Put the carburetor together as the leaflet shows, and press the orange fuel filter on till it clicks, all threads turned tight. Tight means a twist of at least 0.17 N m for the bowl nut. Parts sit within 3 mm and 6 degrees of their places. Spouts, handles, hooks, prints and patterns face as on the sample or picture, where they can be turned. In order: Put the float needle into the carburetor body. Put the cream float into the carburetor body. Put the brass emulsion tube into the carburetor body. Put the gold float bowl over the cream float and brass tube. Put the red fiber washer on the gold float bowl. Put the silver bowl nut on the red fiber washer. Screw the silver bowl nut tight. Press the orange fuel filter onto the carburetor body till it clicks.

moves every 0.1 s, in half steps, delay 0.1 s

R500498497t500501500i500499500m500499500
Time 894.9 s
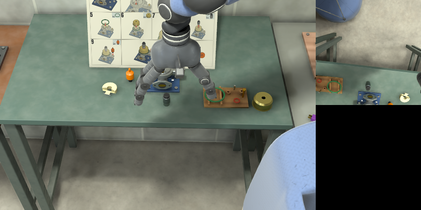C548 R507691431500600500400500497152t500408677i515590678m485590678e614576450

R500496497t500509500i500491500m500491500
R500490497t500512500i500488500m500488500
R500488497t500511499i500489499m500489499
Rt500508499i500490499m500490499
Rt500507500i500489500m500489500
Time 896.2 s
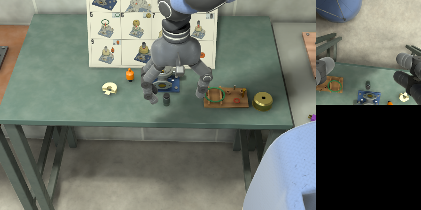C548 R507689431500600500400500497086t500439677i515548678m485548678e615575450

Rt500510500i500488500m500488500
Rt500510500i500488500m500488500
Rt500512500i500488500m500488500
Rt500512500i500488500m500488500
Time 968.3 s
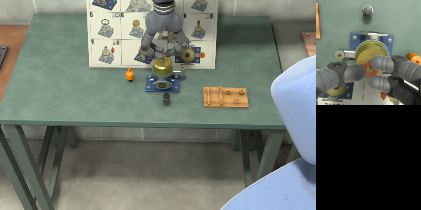C548 R500728508500600500400500502004t500485658i515512660m485511660e602610480

hold
hold
hold
R499500496
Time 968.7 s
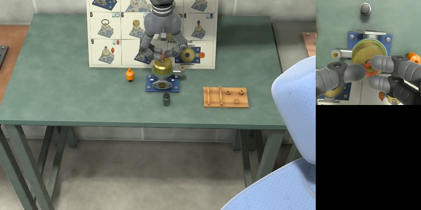C548 R499729508500600500400500502004t500485658i515512660m485511660e601611480

R502502496
R502506496
R500508497
R499508498
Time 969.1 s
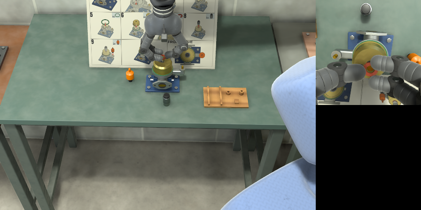C548 R500731508500600500400500502004t500485658i515512660m485511660e601612481

R499508498
R498508497
R499508496
R500506497
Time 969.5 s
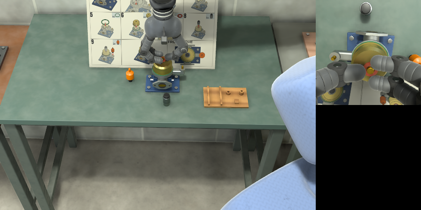C548 R500733508500600500400500502004t500485658i515512660m485511659e601613482

R500508497
R498506497i500501500m500501500
R498502497
hold
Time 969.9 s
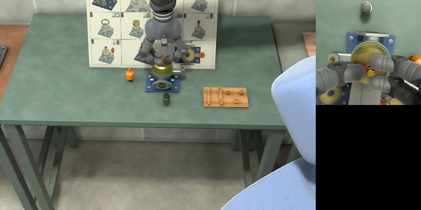C548 R500734508500600500400500502005t500485658i515512660m485512660e601614482

hold
Rt500501500m500501500
Ri500501500
Rt500497500i500505500m500505500
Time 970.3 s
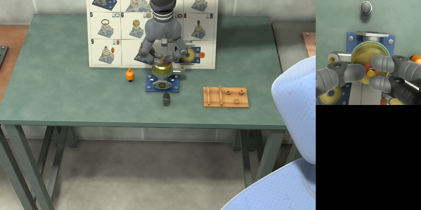C548 R500735508500600500400500502005t500485658i515513660m485513660e601614482

Rt500490502i500512500m500512501
Rt500490500
Rt500494500i500506500m500506500
Rt500497500i500501500
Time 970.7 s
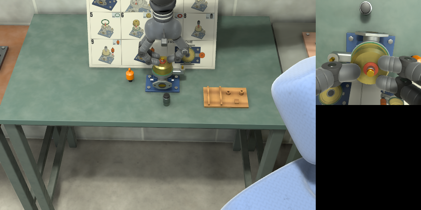C548 R500734508500600500400500502025t500476659i515523660m485523660e601614482

Rt500499500
R500496497t500501500
R500484497t500501500
R499470498
R498464497
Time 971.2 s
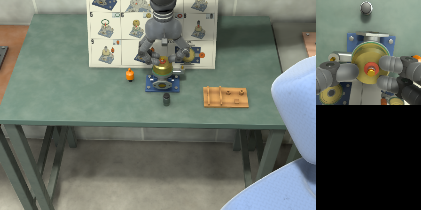C548 R500734508500600500400500502025t500476659i515523660m485523660e601614482

R498470497e499486491
R499482498e497492495
Re497498500
hold
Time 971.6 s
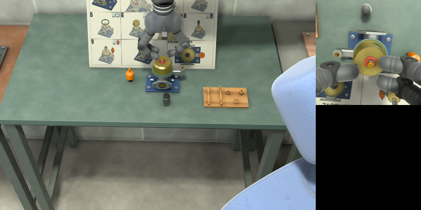C548 R500728508500600500400500502025t500476659i515523660m485523660e602610480

hold
hold
Rt500494506i500506506m500506506
Rt500477516i500526517m500526517
Rt500451520i500550520m500550520
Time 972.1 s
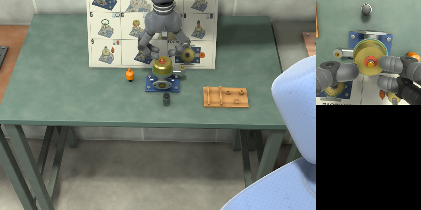C548 R500728508500600500400500502027t500475660i515524661m485524661e602610480

Rt500445512i500558511m500557511
Rm500540501
Rt500477497i500520497m500521497
Rt500490497
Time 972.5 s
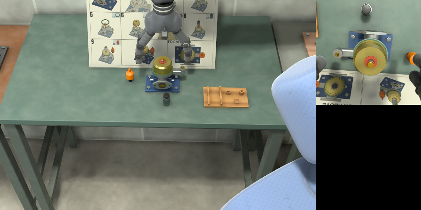C548 R500728508500600500400500502148t500415679i515587680m485586679e602610480

Rm500503499
R498496497t500502499i500498499m500497500
R498478494500490500500t500511500i500489500m500488500
R499458491500476500500t500512500
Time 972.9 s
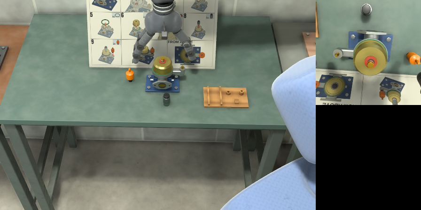C548 R500728508500600500400500502152t500410677i515589679m485590678e602610480

R500456486500446500500t500511499i500490499m500490499
R500470480500418500500t500507499i500490499m500490499e498460470
R501486477500404500500t500506500i500490500m500489500e493462470
R499496478498402501500t500506500i500489500m500488500e493468473
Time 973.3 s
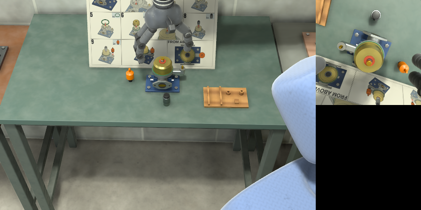C548 R500721505499600500406499466128t500424676i515574678m485575678e602603475

R499504478498402501500t500506500i500488500m500488500e491474477
R499506478498402501500t500507500i500489500m500488500e488476477
R500504476500402500500t500508500i500489500m500488500e484474474
R500504476500402500500t500508500i500488500m500488500e480474472
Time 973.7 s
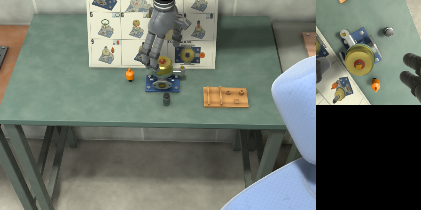C548 R500721501499600499451498413106t500431677i515561678m485560678e601596469

R498502477498402501500t500509500i500488500m500488500e479474471
R499504478497402500500t500509500i500488500m500488500e476474470
R501504477499402498500t500509500i500488500m500488500e474474467
R500504476500402500500t500509500i500488500m500488500e473474465
